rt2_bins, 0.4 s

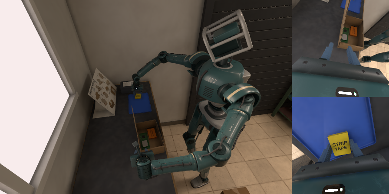R 489 -467 27, 0 0 -100, 94 -35 0, 55. L 586 230 200, -2 -76 -65, -100 3 0, 44. Base. Camera 610 671 944, -13 -76 -64, -97 22 -6

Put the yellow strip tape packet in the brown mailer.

0 128 128 144 128 128 128 133 128 128 128 128 128 128 153 128 128 128
